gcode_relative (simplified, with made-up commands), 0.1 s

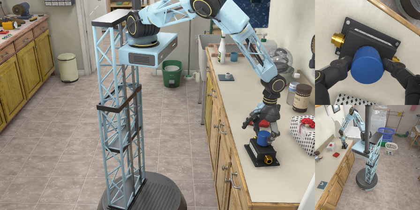R 708 -147 114, -1 0 -100, -70 72 0, 49, tips 0 -38 175, 30 106 170, 0 34 177, -30 106 171. Base. Camera 678 -1508 962, -30 83 -47, 94 33 -2

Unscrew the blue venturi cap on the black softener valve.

G91 G1 X0.4 Y-0.5 Z0.0 A-0.1 B0.0 C10.0 S34.4
M100 (thumb) 0.0 -1.0 0.0
M100 (index) 0.0 -2.1 1.4
M100 (middle) 0.0 1.1 1.0
